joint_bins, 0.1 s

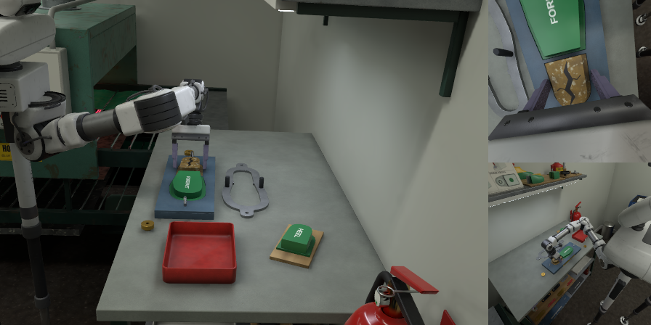R joints 28 110 -89 115 107 -101 -4, 611 153 40, -1 -33 -95, -100 1 1, 77. Torso joints 527. Base. Camera 685 -1203 607, 6 92 -38, 100 -4 5

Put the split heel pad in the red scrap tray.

128 128 128 128 128 128 128 93 128 128 128 128
